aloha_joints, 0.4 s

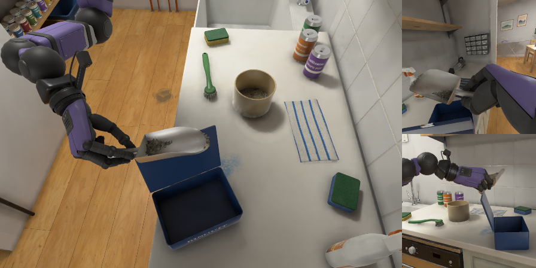R joints 10 31 87 -70 -37 84, 612 163 274, 7 76 -64, 98 7 18, 10, tips 15 34 122, 24 59 122, 6 58 122, -8 29 64, -17 31 57. Torso joints 522. Base. Camera 828 344 710, -53 -7 -85, -10 99 -3
[0.172, 0.540, 1.526, -1.230, -0.650, 1.466, 0.11, 0.015, 0.034, 0.122, 0.024, 0.059, 0.122, 0.006, 0.058, 0.122, -0.008, 0.029, 0.064, -0.017, 0.031, 0.057, 0.522, 0.000, 0.000, 0.000]

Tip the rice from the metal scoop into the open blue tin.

[0.173, 0.539, 1.528, -1.232, -0.650, 1.469, 0.00, 0.020, 0.054, 0.113, 0.021, 0.047, 0.118, 0.006, 0.052, 0.120, -0.008, 0.029, 0.063, -0.016, 0.030, 0.058, 0.522, 0.071, 0.000, 0.000]
